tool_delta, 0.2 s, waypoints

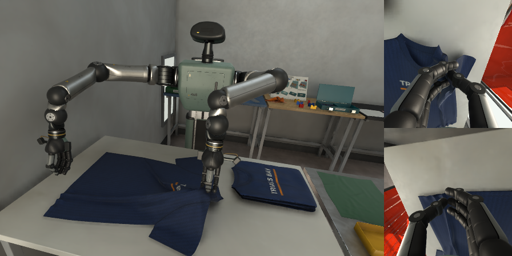R -524 548 716, -3 98 -20, 19 20 96, 0, tips 0 -9 144, 23 4 146, 0 6 147, -23 4 146. L 91 494 594, -5 98 -21, -20 -21 -96, 1, tips 0 7 145, 23 10 140, 0 -11 147, -23 -1 145. Base. Camera 645, 3 41 91, 100 -6 0

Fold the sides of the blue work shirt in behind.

R500502510500500500500t500502500i500499500m500498499r500499500 L500499500500500500499t500477485i500500500m500518493r500510495 B500500500
